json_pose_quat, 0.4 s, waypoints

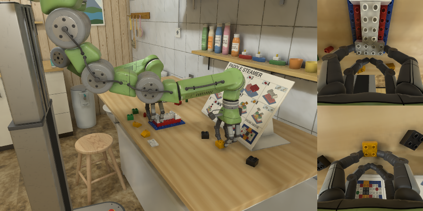R 621 -281 883, 0 0 -100, -6 100 0, 25, tips 19 -20 145, 18 20 146, -18 5 146, -18 -4 146. L 393 -13 903, 0 1 -100, 13 -99 -1, 62, tips 18 37 145, 18 -41 146, -18 -8 146, -18 6 146. Base. Camera 132 -988 1360, 26 89 -36, 96 -29 -2
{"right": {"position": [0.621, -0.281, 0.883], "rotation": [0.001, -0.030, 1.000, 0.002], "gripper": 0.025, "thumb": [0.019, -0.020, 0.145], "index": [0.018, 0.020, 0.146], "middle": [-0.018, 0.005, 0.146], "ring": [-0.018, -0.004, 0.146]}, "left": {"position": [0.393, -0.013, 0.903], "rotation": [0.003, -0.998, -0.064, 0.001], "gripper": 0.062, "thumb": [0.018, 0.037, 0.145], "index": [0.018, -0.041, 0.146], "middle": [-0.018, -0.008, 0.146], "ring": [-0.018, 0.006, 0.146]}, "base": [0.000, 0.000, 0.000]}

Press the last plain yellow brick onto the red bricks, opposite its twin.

{"right": {"position": [0.602, -0.243, 0.927], "rotation": [0.002, -0.123, 0.992, 0.002], "gripper": 0.010, "thumb": [0.019, 0.010, 0.129], "index": [0.018, -0.023, 0.119], "middle": [-0.018, -0.037, 0.112], "ring": [-0.018, 0.038, 0.111]}, "left": {"position": [0.395, -0.007, 0.924], "rotation": [0.004, -0.997, -0.072, 0.002], "gripper": 0.092, "thumb": [0.018, 0.054, 0.146], "index": [0.018, -0.054, 0.147], "middle": [-0.018, -0.040, 0.147], "ring": [-0.018, 0.038, 0.147]}}
